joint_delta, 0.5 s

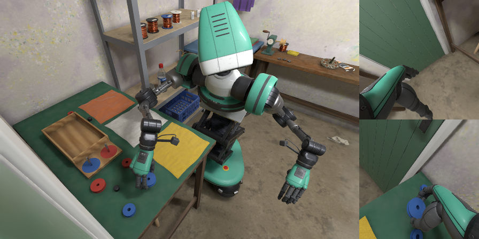R joints 93 19 -60 81 47 -81 36, 681 -9 832, 0 0 -100, 96 28 0, 50, tips 15 16 124, 24 80 125, 7 80 125, -10 42 56, -22 42 51. L joints -24 18 61 136 65 -79 -20, 311 460 705, 0 0 -100, -100 0 0, 96, tips 15 12 123, 21 -106 124, 4 -106 125, -13 -107 122, -28 -104 102. Torso joints 96. Base. Camera 895 311 1488, -59 -44 -68, -59 81 -1

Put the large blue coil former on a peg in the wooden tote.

R528563556466557487399485t501523496i499487498m500488497r500500500l500500500 B500500500
